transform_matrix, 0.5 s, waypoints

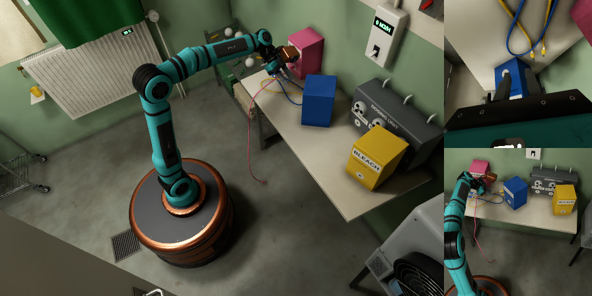R 728 226 918, 43 -49 -76, 77 64 1, 30. Base. Camera 434 -787 1888, -6 59 -80, 97 -15 -19
matrix: -0.482 0.766 0.426 0.728 0.586 0.643 -0.493 0.226 -0.652 0.012 -0.758 0.918; gripper: 0.030
base: 0.000 0.000 0.000

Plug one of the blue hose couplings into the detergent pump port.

matrix: -0.376 0.876 0.302 0.724 0.683 0.482 -0.549 0.199 -0.626 0.000 -0.779 0.888
